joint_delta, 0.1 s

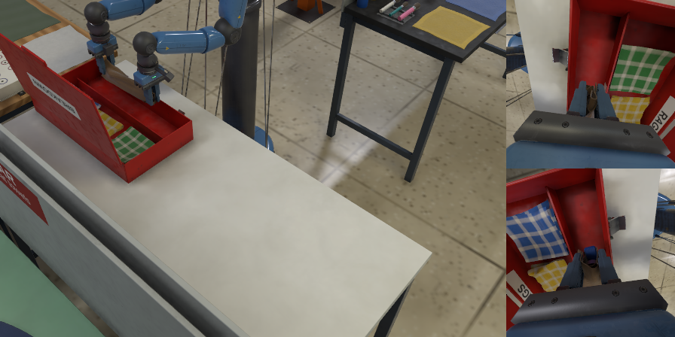R joints -15 7 101 0 -108 -75, 459 -115 132, 0 0 -100, -100 1 0, 30. L joints -11 5 103 0 -108 -80, 458 144 132, 0 0 -100, 100 -1 0, 19. Torso joints 827. Base. Camera 1299 1364 1305, -52 -46 -72, -68 73 3

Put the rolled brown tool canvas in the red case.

R499499481501522502491 L503495485501520500491 B500500500
